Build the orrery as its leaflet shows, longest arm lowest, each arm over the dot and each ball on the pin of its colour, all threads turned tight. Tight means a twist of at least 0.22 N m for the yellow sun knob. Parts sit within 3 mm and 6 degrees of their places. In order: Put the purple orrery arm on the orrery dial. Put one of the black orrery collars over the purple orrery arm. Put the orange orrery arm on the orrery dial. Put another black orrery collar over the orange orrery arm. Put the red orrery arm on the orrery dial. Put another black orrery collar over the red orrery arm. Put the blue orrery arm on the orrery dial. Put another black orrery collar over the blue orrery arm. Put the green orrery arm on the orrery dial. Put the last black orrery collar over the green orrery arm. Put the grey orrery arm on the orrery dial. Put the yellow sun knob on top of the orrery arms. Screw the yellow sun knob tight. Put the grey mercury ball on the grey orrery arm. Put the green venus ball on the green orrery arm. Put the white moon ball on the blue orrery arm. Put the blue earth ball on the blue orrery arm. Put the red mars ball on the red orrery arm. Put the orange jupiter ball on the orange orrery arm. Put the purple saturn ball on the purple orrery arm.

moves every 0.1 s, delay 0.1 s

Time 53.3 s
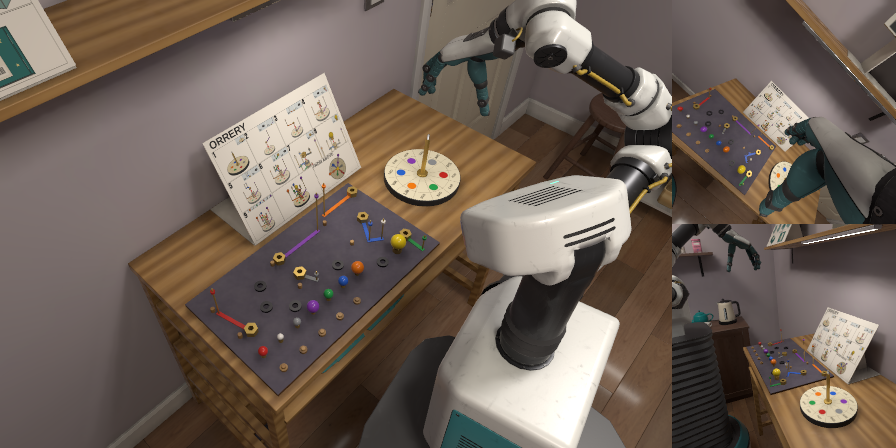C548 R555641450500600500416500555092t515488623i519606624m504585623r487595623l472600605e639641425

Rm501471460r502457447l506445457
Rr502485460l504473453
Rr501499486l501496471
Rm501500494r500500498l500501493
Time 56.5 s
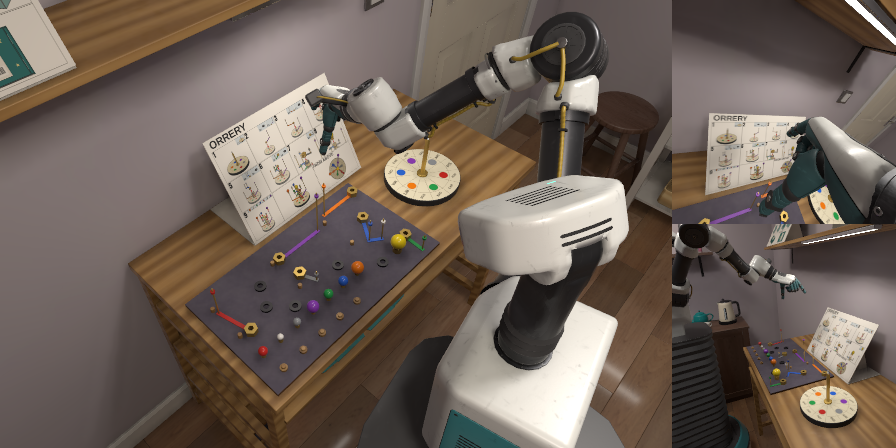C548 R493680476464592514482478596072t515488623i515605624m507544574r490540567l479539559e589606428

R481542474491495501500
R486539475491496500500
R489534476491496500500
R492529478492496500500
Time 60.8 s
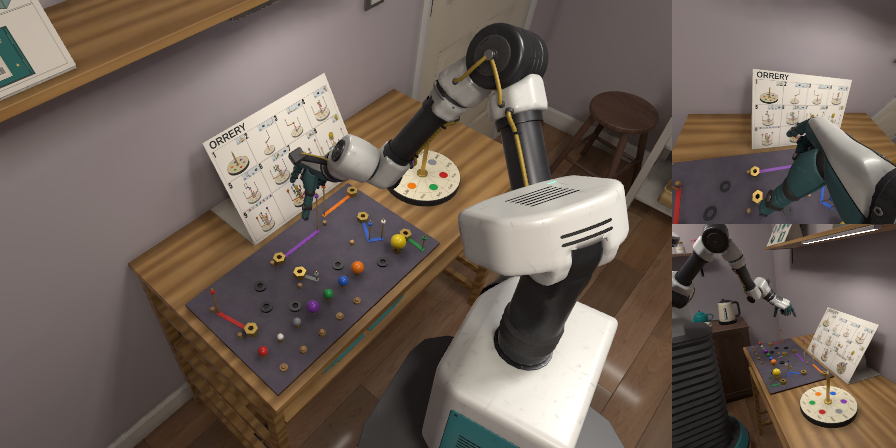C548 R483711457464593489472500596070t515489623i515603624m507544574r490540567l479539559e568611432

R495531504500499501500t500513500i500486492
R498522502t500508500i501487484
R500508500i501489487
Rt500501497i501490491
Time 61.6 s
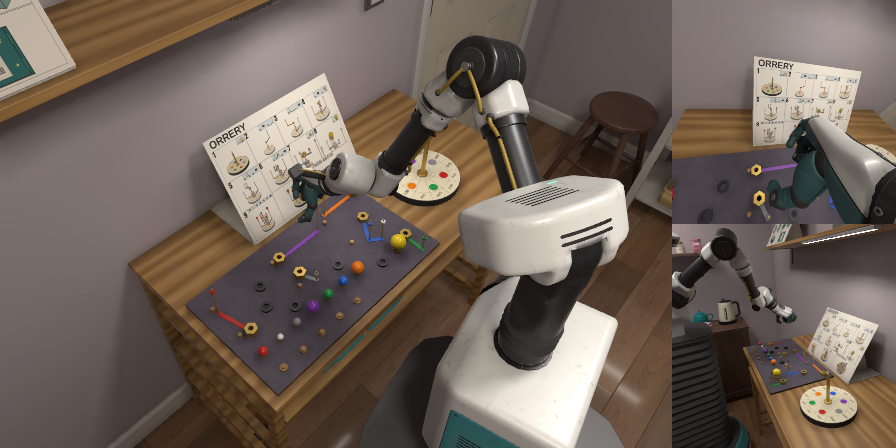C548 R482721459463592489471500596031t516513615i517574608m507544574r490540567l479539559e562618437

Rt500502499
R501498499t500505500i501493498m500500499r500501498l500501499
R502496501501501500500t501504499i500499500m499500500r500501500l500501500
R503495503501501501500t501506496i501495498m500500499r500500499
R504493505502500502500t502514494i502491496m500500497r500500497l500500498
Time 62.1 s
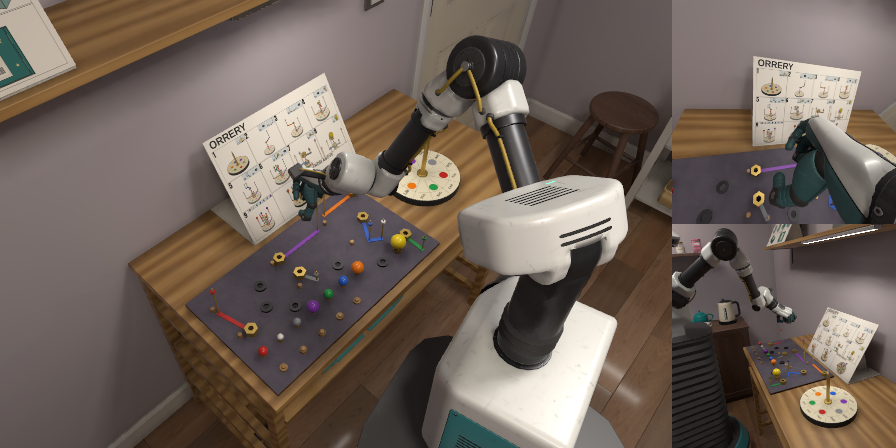C548 R482721460464592489472500596021t516520608i517568607m506544573r490540566l479539559e562618437

R506492508502500502500t500500499i500503501m500500501r500499500l500500501
R508491511503501502500i499506502r500500501
R509490512503502502500t499493502
R511489513504502502500
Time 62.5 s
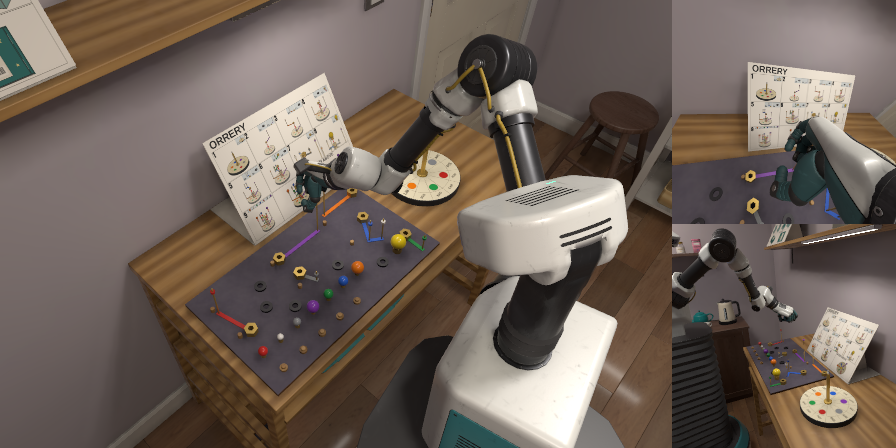C548 R484718463461592492472497596016t517525605i518569607m506544574r490540565l479539559e568620439

R513488514504502502500
R514488515504502503500
R516488516504502503500
R518489517505502503500
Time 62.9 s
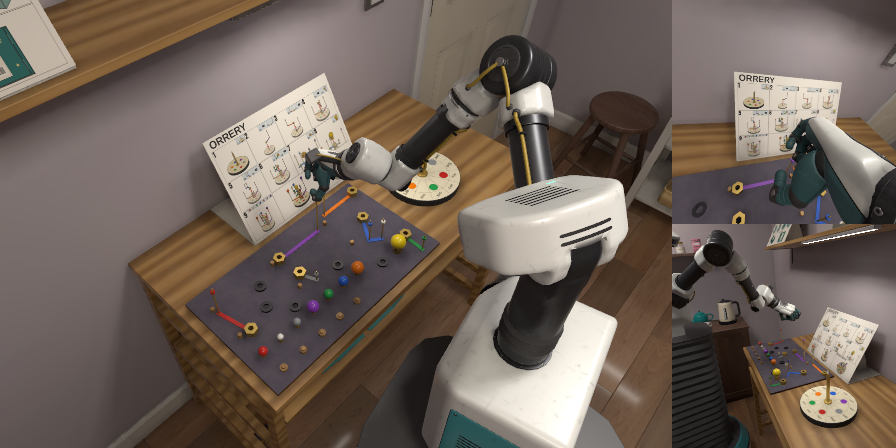C548 R489714470458591498475491596021t516522606i517572607m506544574r490540566l479540560e579623442

R519489517505503502500
R520490516505503502500
R521492515505503502500
R522494514504504502500
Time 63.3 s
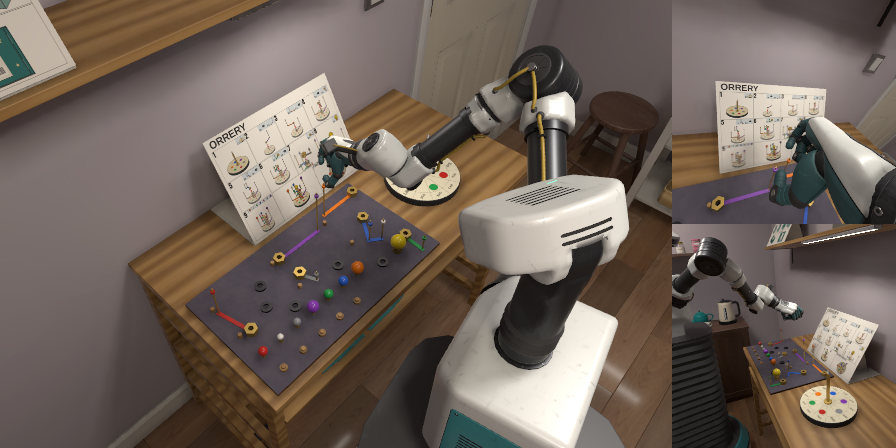C548 R496710478455589505479484596021t516522606i517572607m506544574r490540566l479540560e593631445

R522495513504504502500
R522498511503504501500
R521500510503504501500
R521502508503504501500
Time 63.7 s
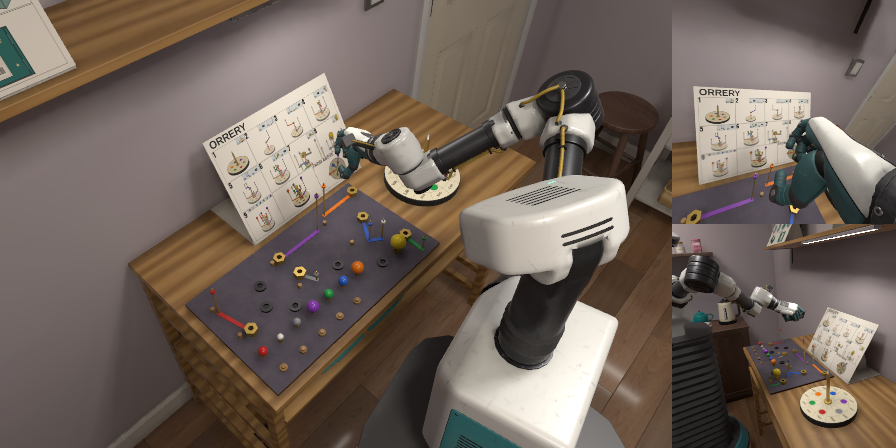C548 R505709484453587512484478596021t516522606i517572607m506544574r490540566l479540560e607644446

R520503506502504500500
R519506504501504499500
R517508502500504499500
R514510500499504498500
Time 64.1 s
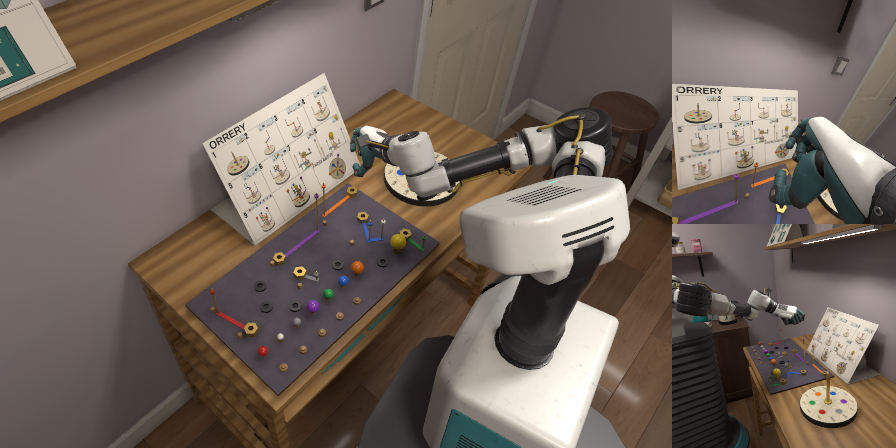C548 R514711487454587517490476596021t516522606i517572607m506544574r490540566l479540560e618663445

R511511497498503497500e509551488
R509512495497501497500e503555488
R505514492496500498500e498556486
R502514489496500498500e495549486
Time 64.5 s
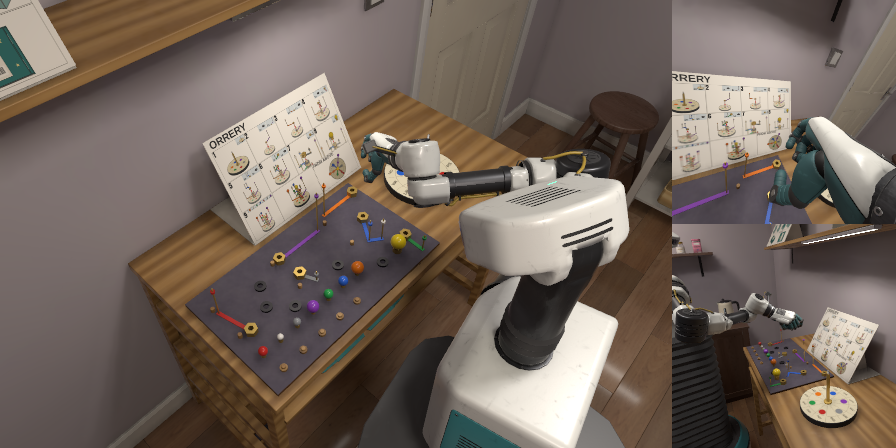C548 R520716487457589516493479597021t516522606i517572607m506544574r490540566l479540560e622684440

R499515486496499497500e491547484
R496513485495497497500e487543486
R493512484495496497500e485539486
R491511483495496498500e483535486
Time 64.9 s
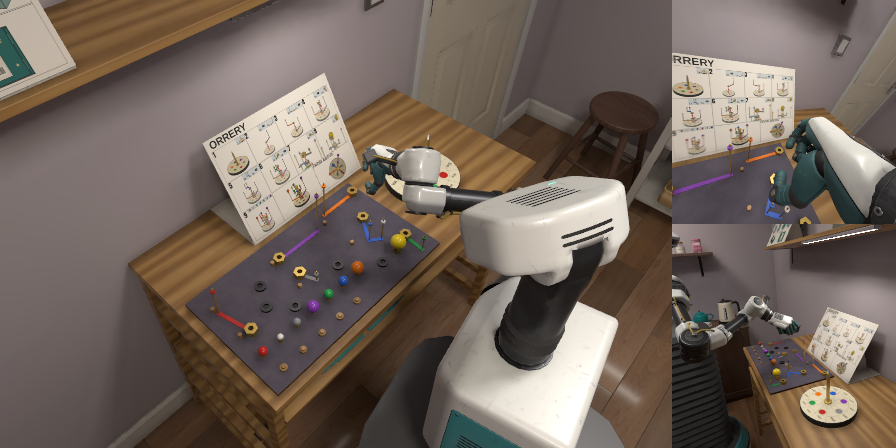C548 R520722482460591510490485598021t516522606i517572607m506544574r490540566l479540560e618703434

R490510482495496498500
R489508483496495499500
R489507483496494499500
R489505483496495499500
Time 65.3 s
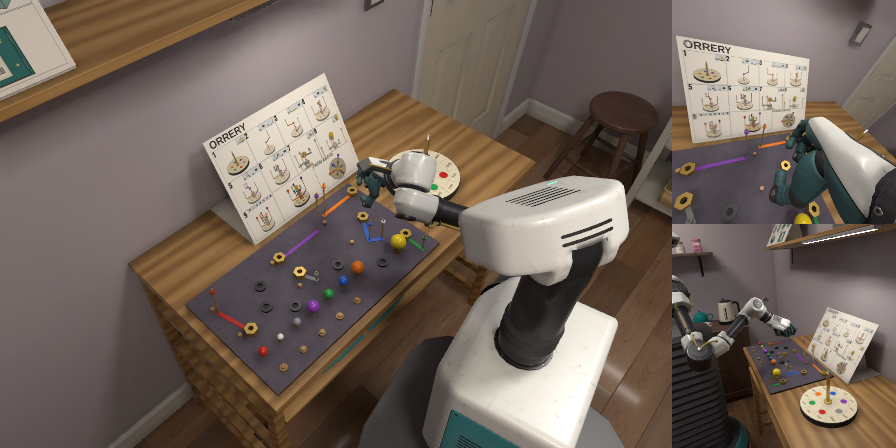C548 R517726475462592501484492598021t516522606i517572607m506544574r490540566l479540560e610718428

R489504484497495499500
R490503485497495499500
R491502487498495499500
R492501489498496500500
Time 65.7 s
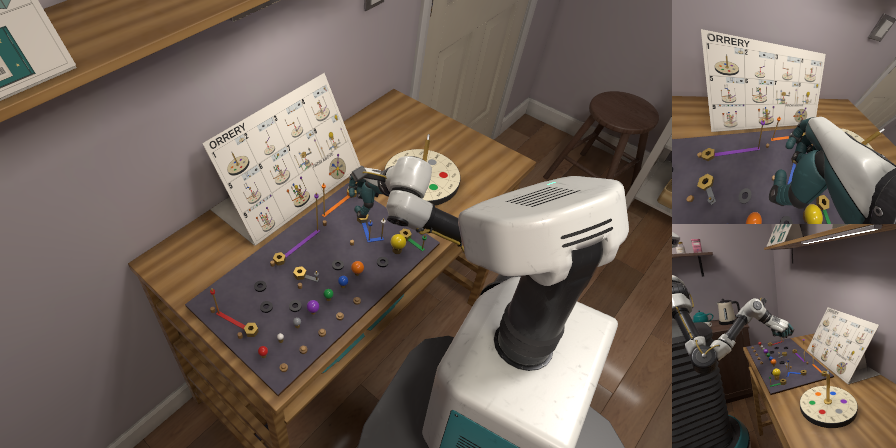C548 R513729469463593494476497597021t516522606i517572607m506544574r490540566l479540560e603726423

R493500491498497500500
R495499493
R496499495499499500500
R498499497500499500500
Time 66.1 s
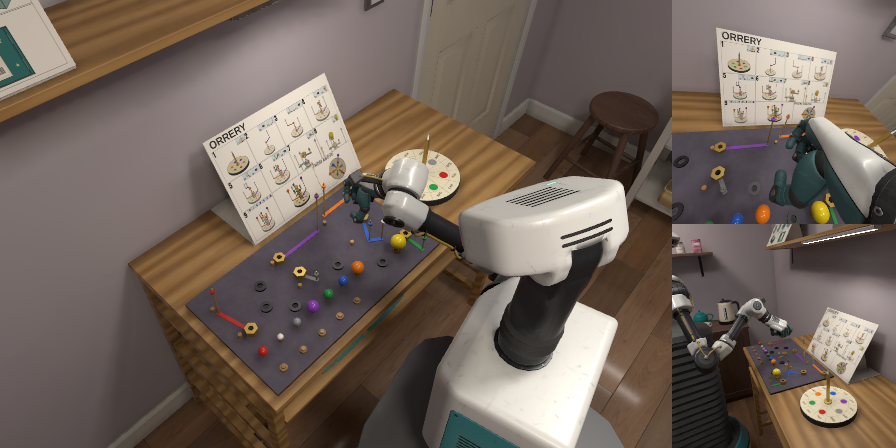C548 R511730465464593490472500596021t516522606i517572607m506544574r490540566l479540560e598729421

hold
hold
R493504499
R485511499
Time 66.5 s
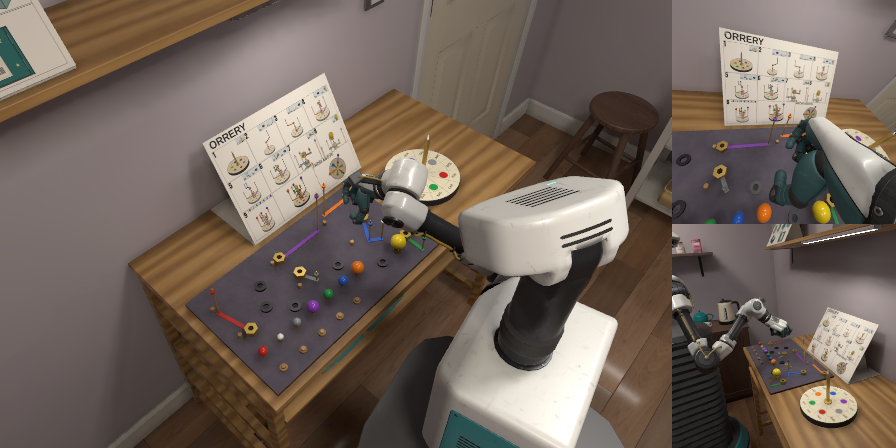C548 R510730465464593489471500596021t516522606i517572607m506544574r490540566l479540560e598729421

R474520499
R467527499
R461533499
R459536499
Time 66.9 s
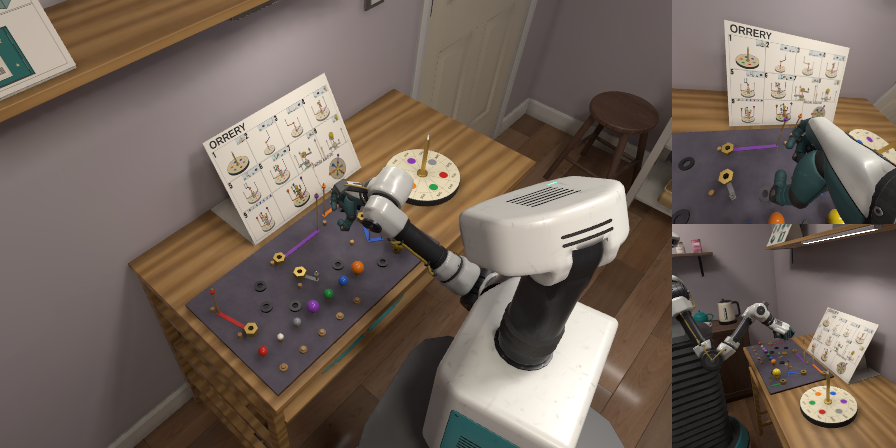C548 R502738465464593489471500596021t516522606i517572607m506544574r490540566l479540560e581739409

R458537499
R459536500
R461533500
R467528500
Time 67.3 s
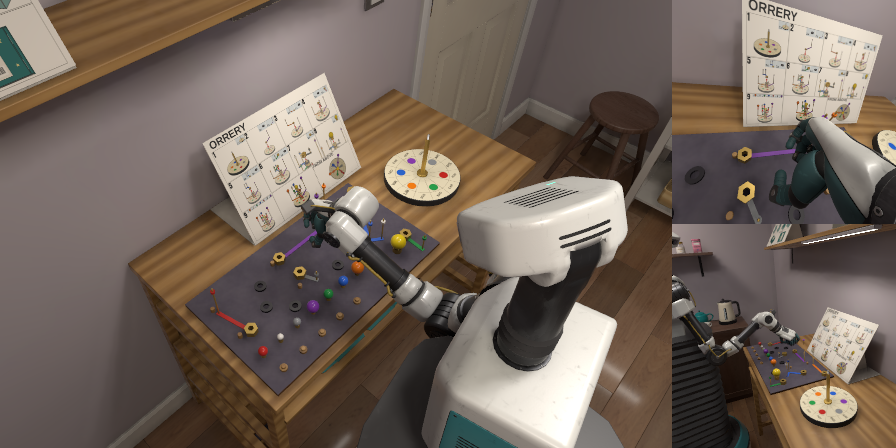C548 R484753465465593488471501596021t516522606i517572607m506544574r490540566l479540560e562742397

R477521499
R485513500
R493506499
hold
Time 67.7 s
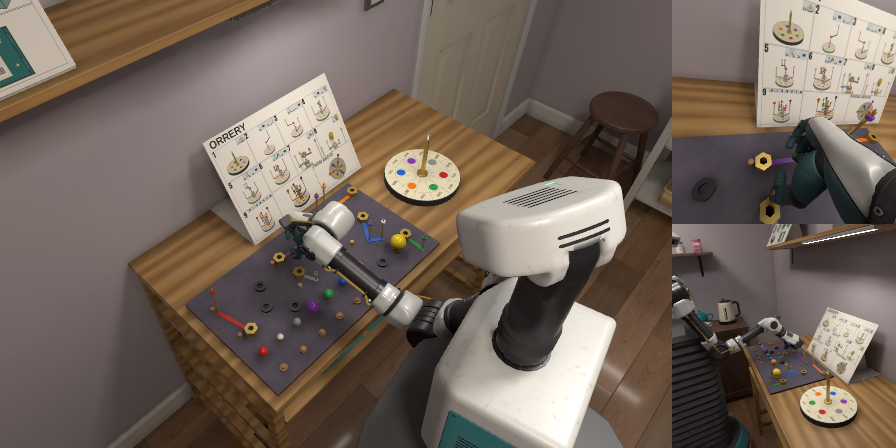C548 R474763465465593489471501596021t516522606i517572607m506544574r490540566l479540560e554741393

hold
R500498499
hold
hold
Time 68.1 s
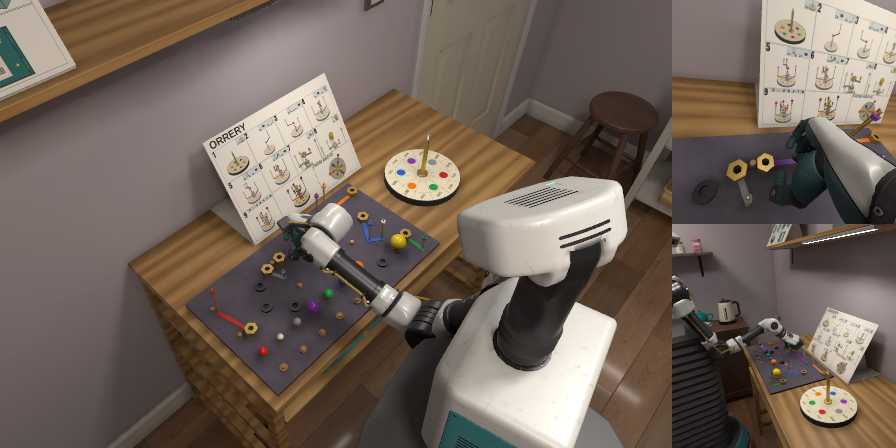C548 R473763465464593489471500596021t516522606i517572607m506544574r490540566l479540560e553741393

R500497500500497500500
R499496500500494500500
R499495502501489500500
R498495502501485499500
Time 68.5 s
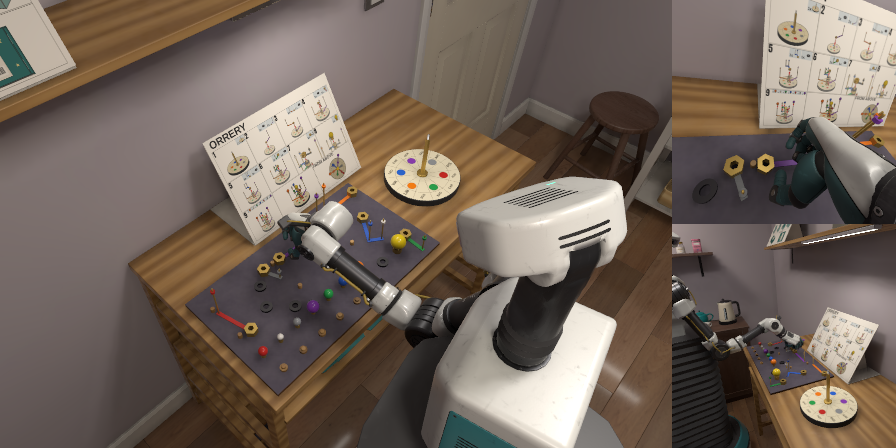C548 R473763465465593488468500595021t516522606i517572607m506544574r490540566l479540560e554741394

R497493502501482499500
R497493502501481498500
R497492503501480499500
R496493503501480499500
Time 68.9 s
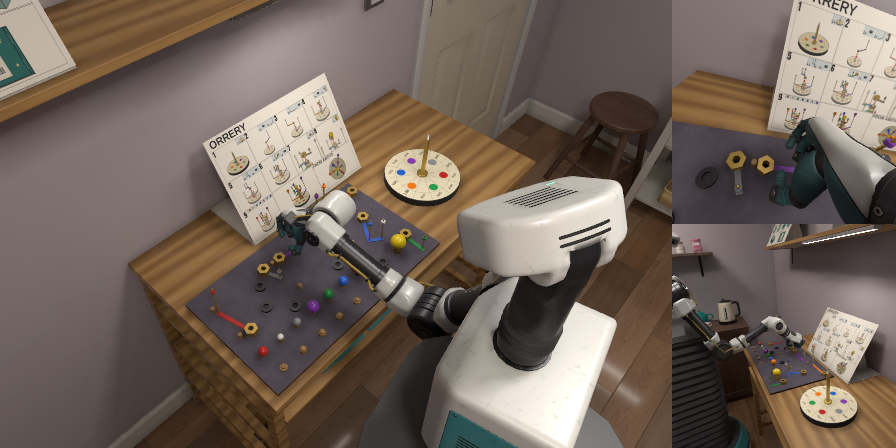C548 R472761466470594481446500584021t516522606i517572607m506544574r490540566l479540560e555739401

R496492503501480499500
R497493502501480499500
R497492502501480499500
R496493502501480499500
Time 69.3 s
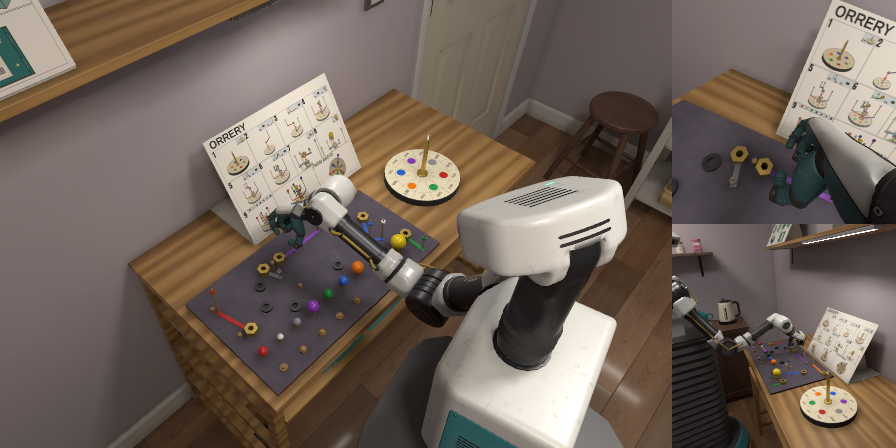C548 R471759467478594475425500566021t516522606i517572607m506544574r490540566l479540560e555735409

R496492502502480500500
R496493502502480500500
R497493502501482500500
R497495502501484500500
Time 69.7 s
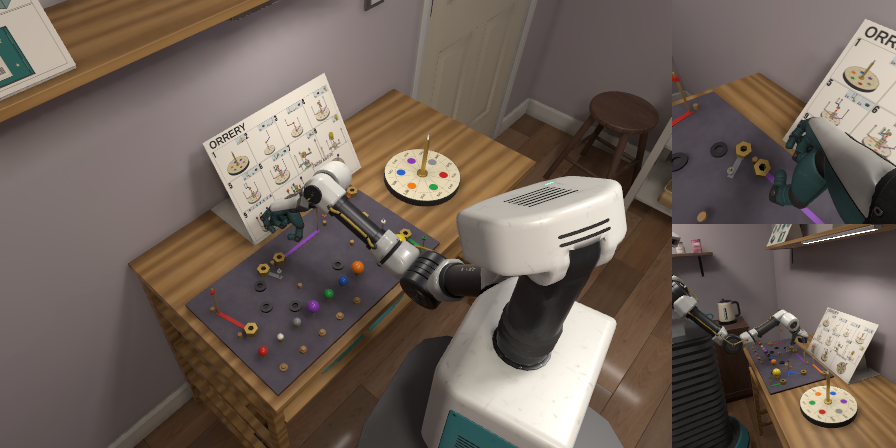C548 R469757469487595472409500542021t516522606i517572607m506544574r490540566l479540560e552729416

R498502501501488499500
R499510500501491499500
R500514498
R500514498501498501500
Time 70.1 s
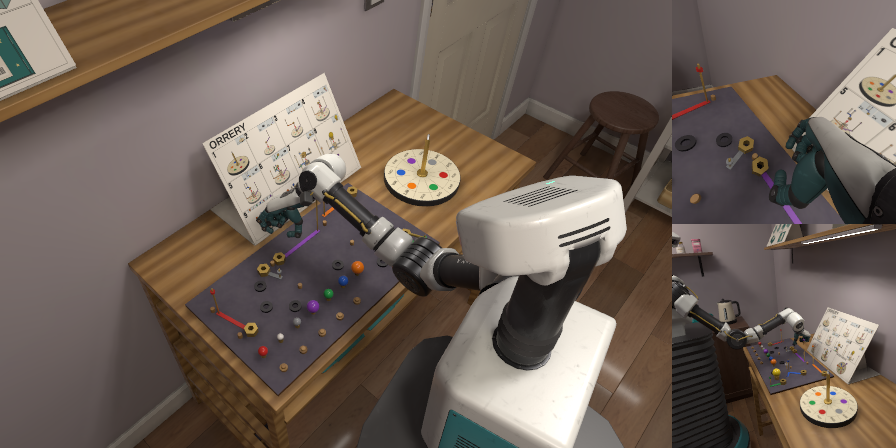C548 R469759470493595471403500525021t516522606i517572607m506544574r490540566l479540560e548724420

R500509499
R500503499500500500500
hold
hold
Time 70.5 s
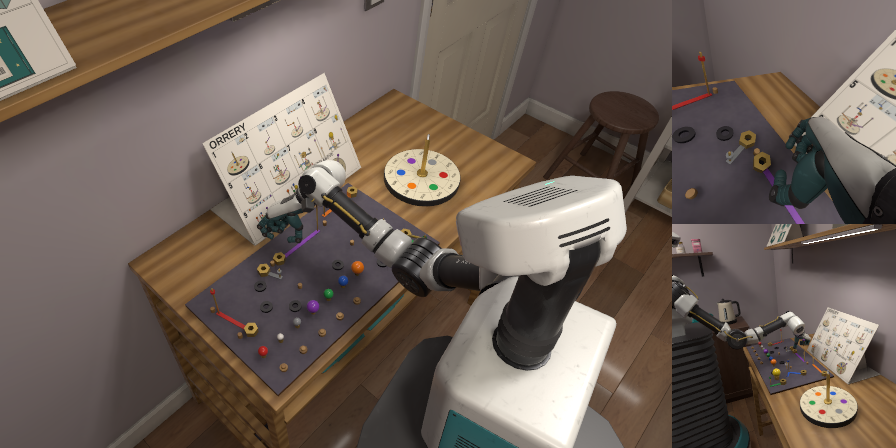C548 R468763470493596471403500523021t516522606i517572607m506544574r490540566l479540560e548724420

hold
R500502494
R498507489
R497511484500501500500
R496513482
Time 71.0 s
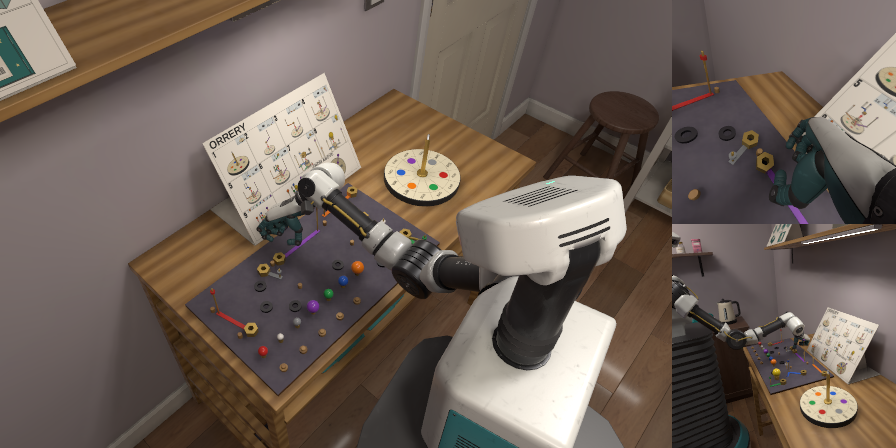C548 R468765468493596471403500523021t516522606i517572607m506544574r490540566l479540560e548725418

R498514485
R499513490
R500511495
R500509497
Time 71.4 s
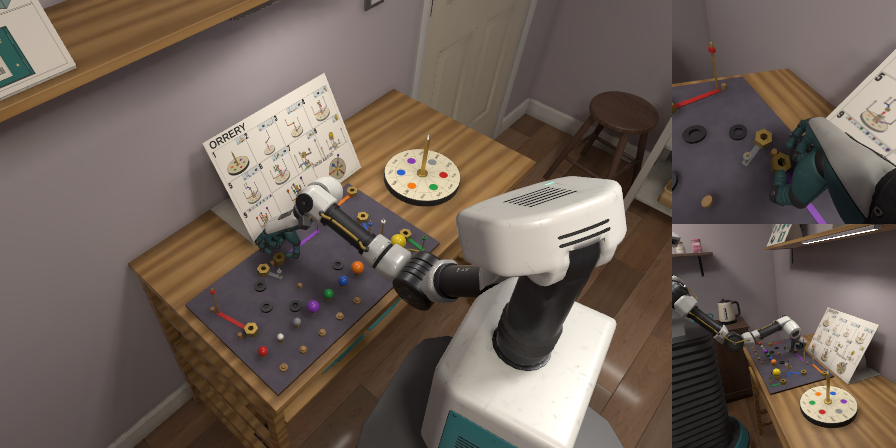C548 R467771463493596471403500524021t516522606i517572607m506544574r490540566l479540560e548729414

hold
R500500499
hold
Rt501505500i500495500
R500498498
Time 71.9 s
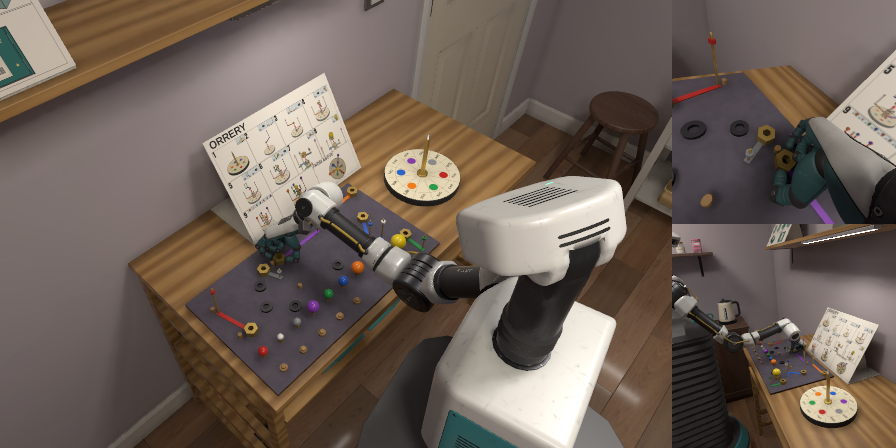C548 R467773462493595471403500524021t516522606i517572607m506544574r490540566l479540560e548729413

hold
Rt500497500i501495500
hold
Rt500501499i501497499l500500499
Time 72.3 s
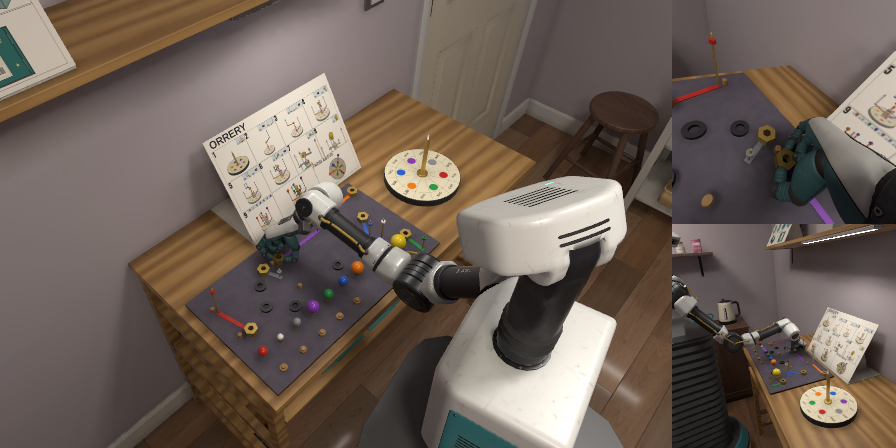C548 R467773462493595471403500524015t517526606i517567608m506544574r490540566l479540560e548729413

Rt500511497i501492496m500500497r500500498l500500498
Rt502519494i503486492r500500497l501500497
Rt502519493i503484491m500500497r500500497
Rt502521492i503481490m500500497r500500497l501500497
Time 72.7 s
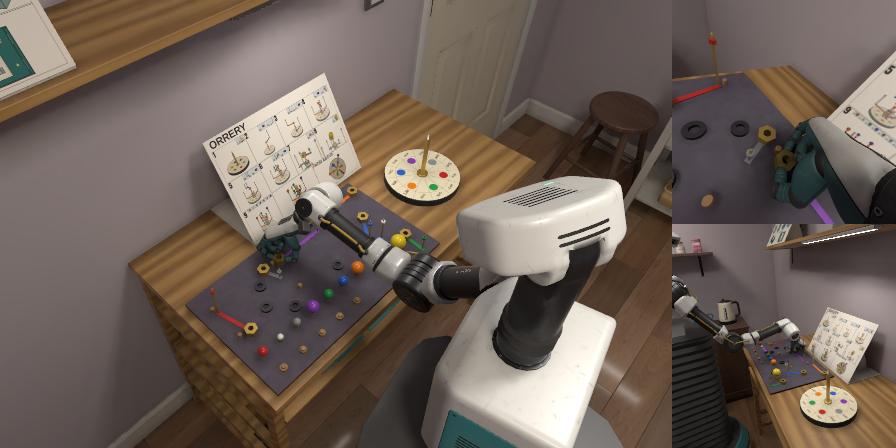C548 R467773462493595471403500524014t517526606i518565607m506544572r490540564l479540558e548729413

Rt502520491m500500497r500500497
Rm500500497r500500497l500500498
Rm500500497r500500497l500500498
R500497498
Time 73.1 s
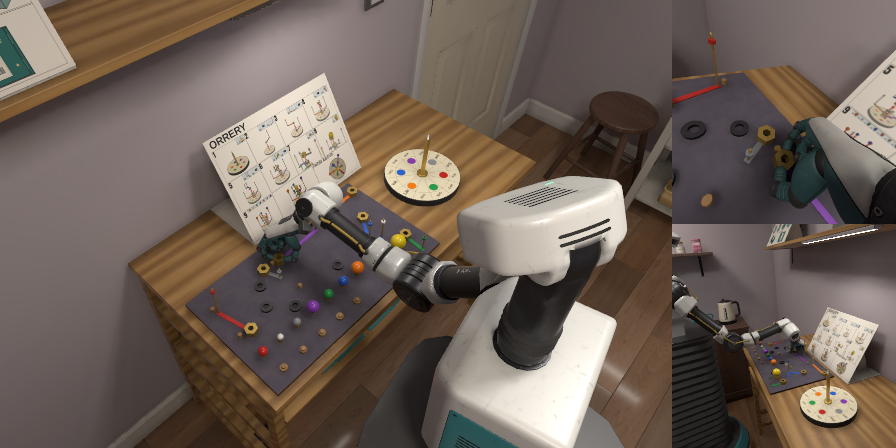C548 R467773462493596471403500524013t518527607i520565608m506544569r490540561l479540555e548729413

R500491498i501481488m500500497r500501497l500501498
R500482498
R504471498501498500500t502520490m500500497l500501498
R511464498501496500500
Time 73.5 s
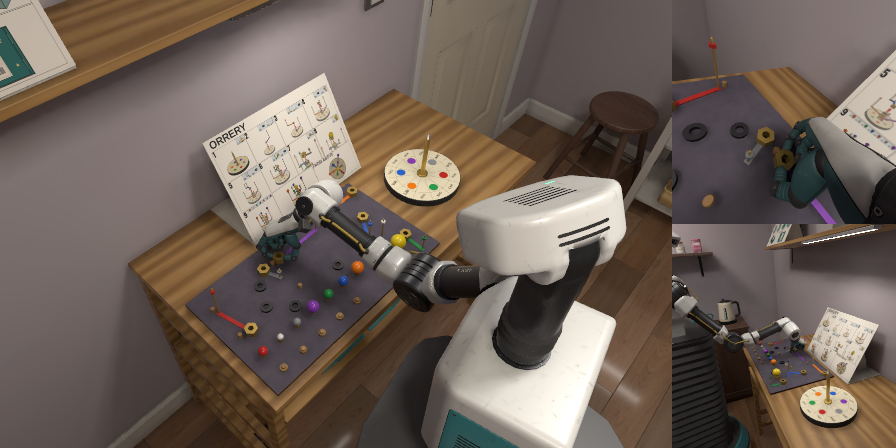C548 R467771462493595471403500524013t517527607i520565608m506544565r491541558l479541553e548729414

R523462499500491500500m500501498r499501499
R533463499500487500500
R538464498500484500500
R540463497500483500500r500502499l500501499
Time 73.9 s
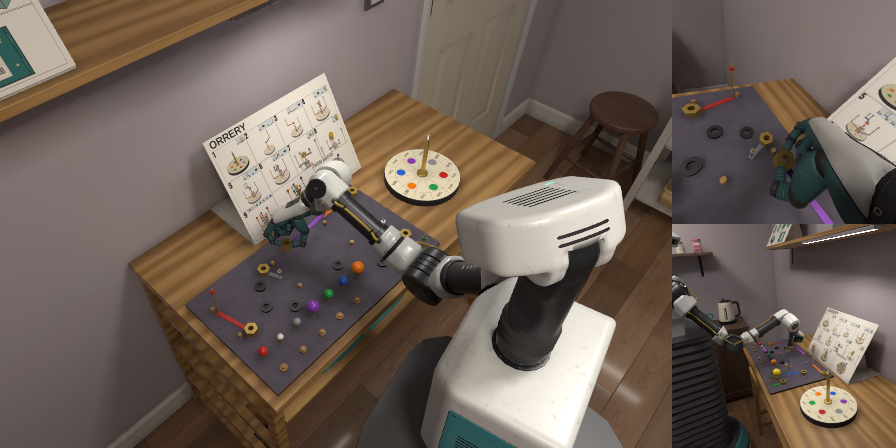C548 R475757462496596471401499513013t518527607i519565608m506545563r490541557l478541552e555729418

R541462497499483499500
R541462497499483499500
R540462497499483500500
R539463497500483500500
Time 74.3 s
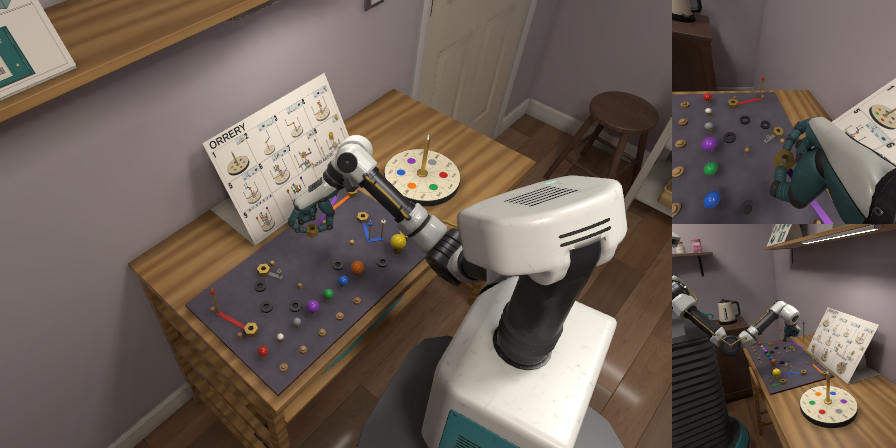C548 R491742461503596471401500490013t518527607i519565608m506545563r490543556l478542551e568724428

R535468497500485500500
R530472497499488499500
R522479498499491499500
R514485499499494500500
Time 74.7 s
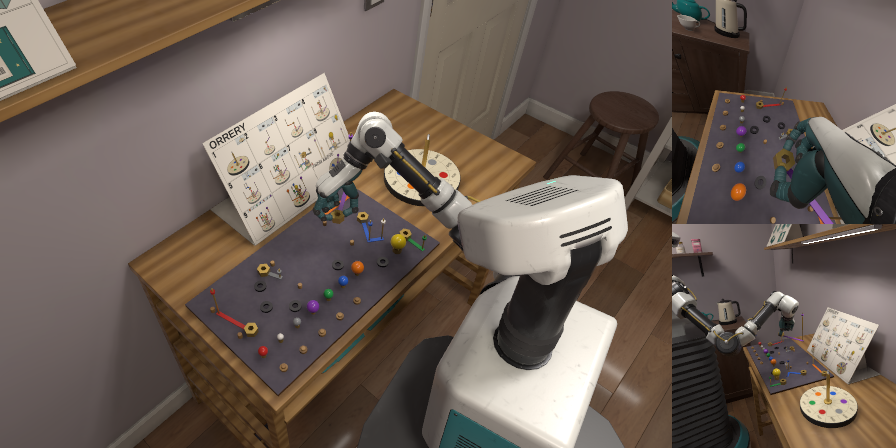C548 R506730460508596473405500470013t518527607i519565608m506545563r490543556l478542551e580716437

R508491499
R503495499500499500500
hold
hold
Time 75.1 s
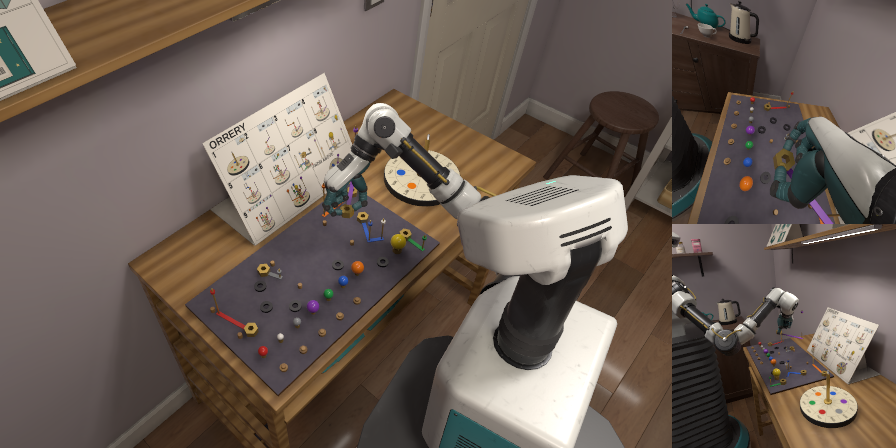C548 R510726460510596472407499464013t518527607i519565608m506545563r490543556l478542551e583713439

hold
B499498501
B498495503
B496493504
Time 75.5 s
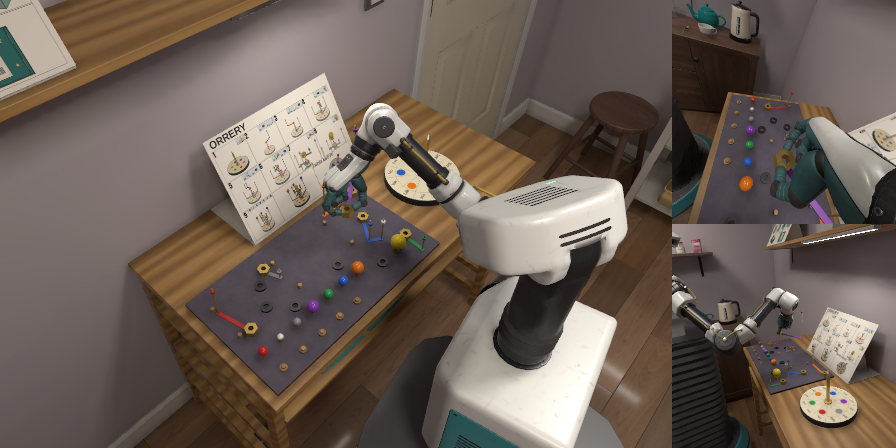C548 R509726460510596472407500464013t518527607i519565608m506545563r490543556l478542551e583713439

B495490505
B494488506
B493485508
B491483509
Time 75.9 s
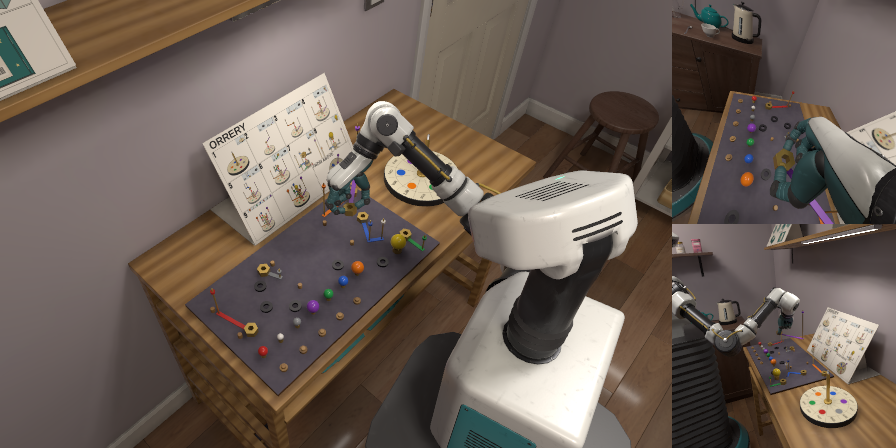C548 R512726462510596473407499463013t518527607i519565608m506545563r490543556l478542551e585713442

B490481510
R501498498 B489479511
B489477513
B488475514
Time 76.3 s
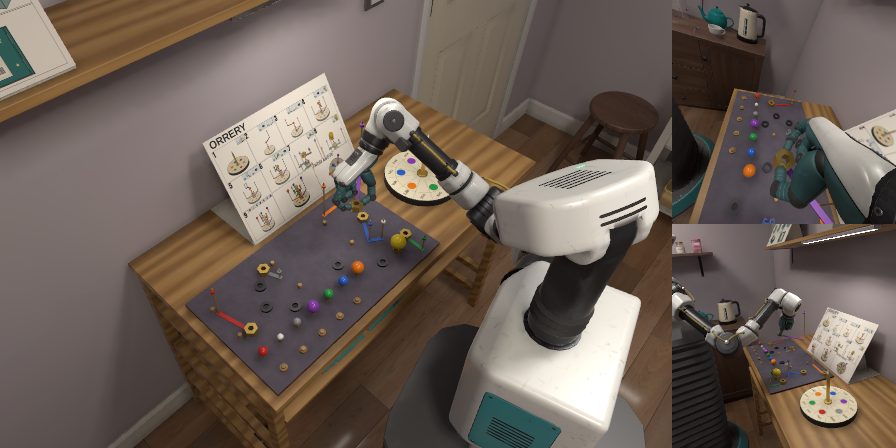C548 R516726465511596473408500460013t518527607i519565608m506545563r490543556l478542551e590713447

B487472514
B485470515
B485469517
B484468518
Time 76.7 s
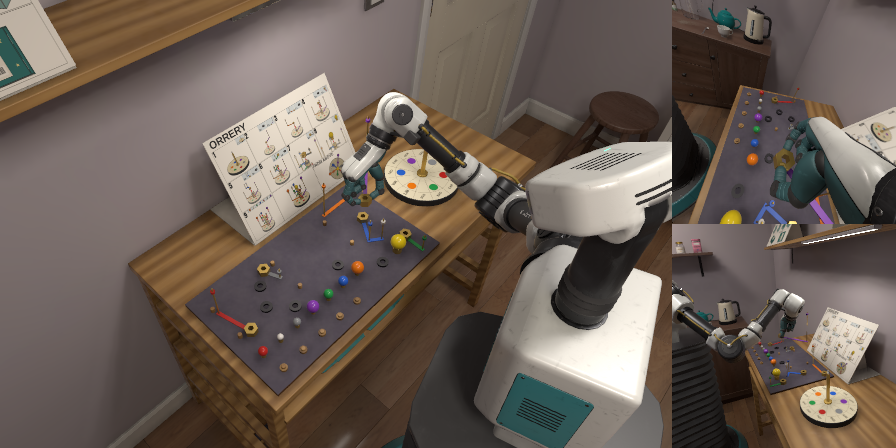C548 R521727470513596473410500456013t518527607i519565608m506545563r490543556l478542551e596713455

B483466518
B483464519
B482463520
B481462520
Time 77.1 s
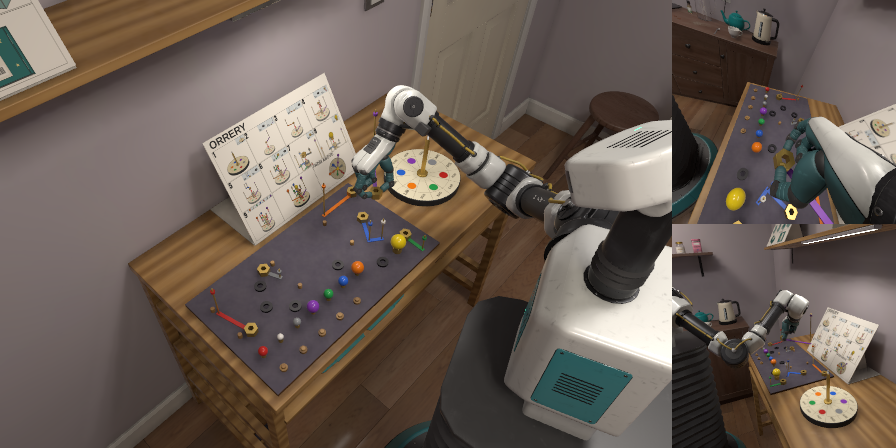C548 R527726476514596474413500451013t518527607i519565608m506545563r490543556l478542551e603713466

B481460521
B480459522
B480458522
B480458522
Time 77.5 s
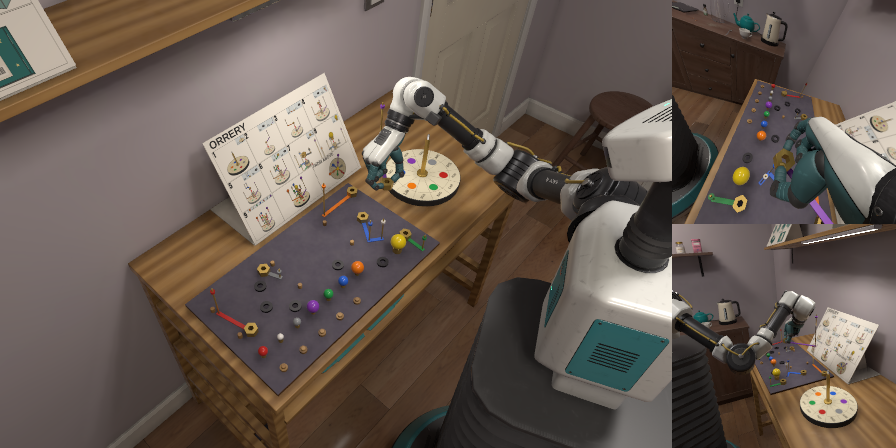C548 R535727484516596475416500445013t518527607i519565608m506545563r490543556l478542551e611713478

B479458522
B479458523
B479456524
B479457523
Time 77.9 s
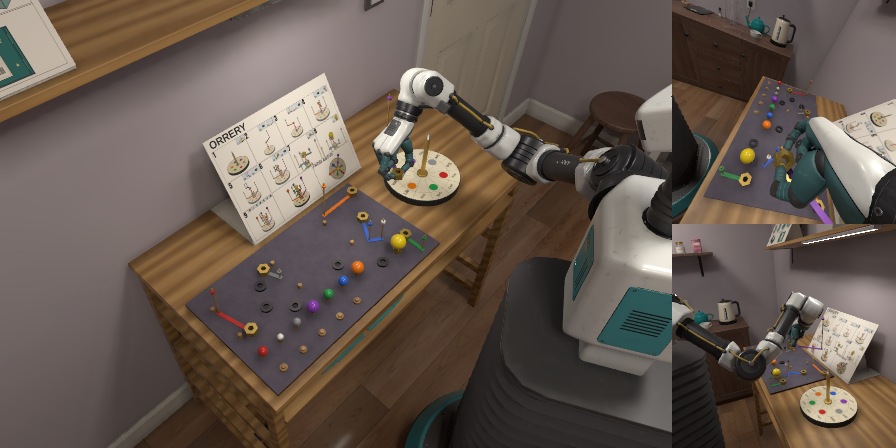C548 R542727492517596476420500440013t518527607i519565608m506545563r490543556l478542551e618713493

Rt503520490i502481489 B479456523
B479457523
B479457523
B480458522
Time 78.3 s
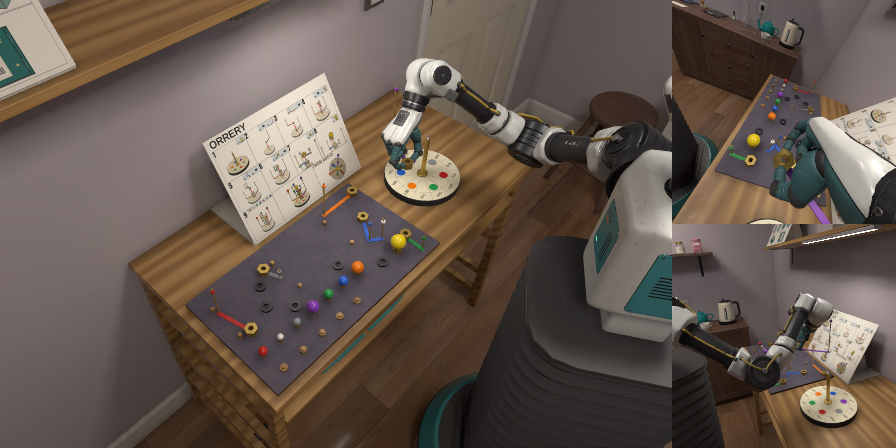C548 R548727502519596478425499434013t519527607i519565608m506545563r490543556l478542551e624713507

B480459522
B480459522
B481460521
B481460521
